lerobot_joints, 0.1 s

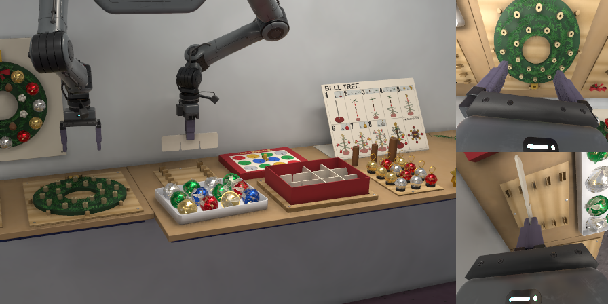R joints 40 36 -93 100 -59 -44 48, 269 -142 150, 0 0 -100, -100 -8 0, 2. L joints -52 3 -10 123 16 -70 -7, 119 220 179, 0 0 -100, 0 100 0, 94. Torso joints 705. Base. Camera -1883 118 818, 93 -17 -32, -18 -98 0
{"right_j1.pos": 39.5, "right_j2.pos": 35.5, "right_j3.pos": -92.9, "right_j4.pos": 99.7, "right_j5.pos": -58.7, "right_j6.pos": -44.3, "right_j7.pos": 47.6, "right_grip.pos": 2, "left_j1.pos": -51.9, "left_j2.pos": 3.3, "left_j3.pos": -9.6, "left_j4.pos": 122.9, "left_j5.pos": 16.5, "left_j6.pos": -70.4, "left_j7.pos": -7.0, "left_grip.pos": 100, "t1.pos": 705.0, "forward.pos": 0.0, "left.pos": 0.0, "turn_left.pos": 0.0}

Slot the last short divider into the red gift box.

{"right_j1.pos": 36.4, "right_j2.pos": 41.7, "right_j3.pos": -91.8, "right_j4.pos": 104.3, "right_j5.pos": -56.3, "right_j6.pos": -45.8, "right_j7.pos": 52.8, "right_grip.pos": 0, "left_j1.pos": -51.9, "left_j2.pos": 3.5, "left_j3.pos": -9.7, "left_j4.pos": 122.9, "left_j5.pos": 16.6, "left_j6.pos": -70.4, "left_j7.pos": -7.0, "left_grip.pos": 100, "t1.pos": 705.0, "forward.pos": 0.1, "left.pos": 0.0, "turn_left.pos": 0.0}
